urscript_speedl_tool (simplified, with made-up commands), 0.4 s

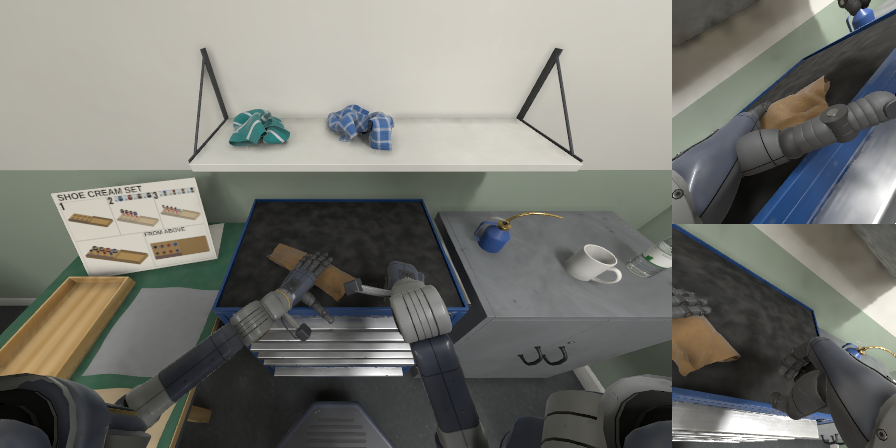R 132 512 269, -2 99 12, 27 -11 96, 26, tips 15 26 125, 21 67 125, 4 67 125, -13 68 122, -27 70 109. L -62 625 333, 26 91 33, -43 41 -81, 96, tips 122 -1 32, 27 -144 96, 4 -153 102, -18 -145 96, -40 -126 80. Base. Head 0 46. Camera 1549, 0 72 70, 100 0 0

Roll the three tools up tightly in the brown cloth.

right: speedl(in_tool([-0.001, 0.001, 0.000, 0.00, 0.00, 0.00]), a=5)
right: rq_move(185)
right: set_thumb([0.000, 0.000, 0.000])
right: set_index([0.000, 0.000, 0.000])
right: set_middle([0.000, 0.000, 0.000])
right: set_ring([0.000, 0.000, 0.000])
right: set_little([0.000, 0.000, 0.000])
left: speedl(in_tool([-0.003, -0.021, 0.013, 0.00, 0.00, 0.00]), a=5)
left: rq_move(0)
left: set_thumb([0.000, 0.000, 0.000])
left: set_index([0.000, 0.000, 0.000])
left: set_middle([0.000, 0.000, 0.000])
left: set_ring([0.000, 0.000, 0.000])
left: set_little([0.000, 0.000, 0.000])
set_base([0.000, 0.000, 0.000])
set_head([0.00, 0.00])
